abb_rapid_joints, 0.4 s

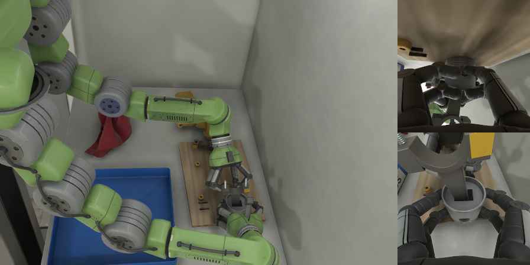R joints 18 24 14 56 106 -131 44, 580 -142 53, 7 85 -52, 100 -8 0, 60, tips 19 -38 146, 18 38 146, -18 36 145, -18 -35 145. L joints -13 2 53 39 70 -90 -133, 580 -90 44, 15 -72 -68, 98 20 0, 3, tips 1 7 145, 18 -11 108, -18 -11 108, -18 11 109. Torso joints 678. Base. Camera 275 -760 1011, 18 69 -71, 98 -15 10
T_ROB_R: MoveAbsJ [18.2,23.8,13.9,56.5,106.2,-130.7,43.9], vmax, fine, tool0;
T_ROB_R: g_MoveTo 60.0;
T_ROB_R: Set_thumb [18.7,-37.6,146.4];
T_ROB_R: Set_index [18.4,38.4,145.6];
T_ROB_R: Set_middle [-18.4,35.5,145.0];
T_ROB_R: Set_ring [-18.4,-34.7,145.1];
T_ROB_L: MoveAbsJ [-13.0,2.4,52.7,39.1,70.3,-89.7,-133.2], vmax, fine, tool0;
T_ROB_L: g_MoveTo 2.8;
T_ROB_L: Set_thumb [0.5,7.3,145.5];
T_ROB_L: Set_index [18.4,-11.4,108.3];
T_ROB_L: Set_middle [-18.4,-10.9,108.4];
T_ROB_L: Set_ring [-18.4,11.4,108.6];
Set_torso [677.9];
Set_base [0.0,0.0,0.0];

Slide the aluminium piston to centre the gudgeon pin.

T_ROB_R: MoveAbsJ [17.0,23.6,13.6,56.7,105.9,-129.4,43.3], vmax, fine, tool0;
T_ROB_R: g_MoveTo 45.4;
T_ROB_R: Set_thumb [18.5,-8.6,138.5];
T_ROB_R: Set_index [18.4,-2.5,132.4];
T_ROB_R: Set_middle [-18.4,-5.4,131.1];
T_ROB_R: Set_ring [-18.4,5.4,131.5];
T_ROB_L: MoveAbsJ [-14.1,3.3,51.9,38.6,70.4,-88.6,-133.6], vmax, fine, tool0;
T_ROB_L: g_MoveTo 1.6;
T_ROB_L: Set_thumb [-2.5,6.3,146.5];
T_ROB_L: Set_index [18.4,-12.2,109.0];
T_ROB_L: Set_middle [-18.4,-11.0,108.3];
T_ROB_L: Set_ring [-18.4,11.1,109.4];
